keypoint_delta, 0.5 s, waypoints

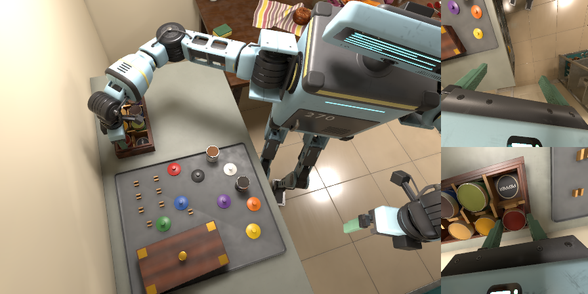R -293 870 457, 0 100 0, 28 0 -96, 50. L 399 590 93, -1 100 0, 99 1 -15, 110. Base. Camera 946, 7 89 45, 100 -8 0

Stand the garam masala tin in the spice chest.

R559440471496500512502501490 L500499500501498501501500501 B500500500
